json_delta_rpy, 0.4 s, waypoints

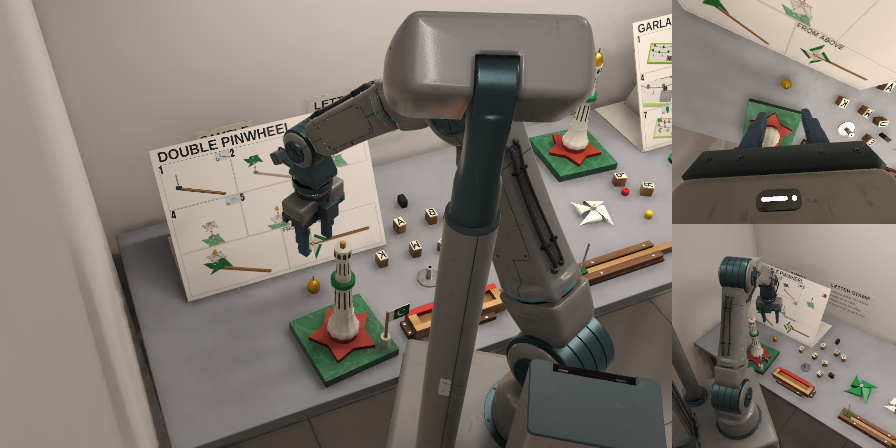R 313 412 156, 0 -1 -100, 88 -48 0, 50. Camera -605 160 1116, 70 16 -70, 22 -98 -1

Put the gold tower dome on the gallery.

{"arm": {"position": {"x": 14.8, "y": 10.7, "z": -88.1}, "rotation": {"roll": 0.2, "pitch": -0.4, "yaw": 8.4}}}
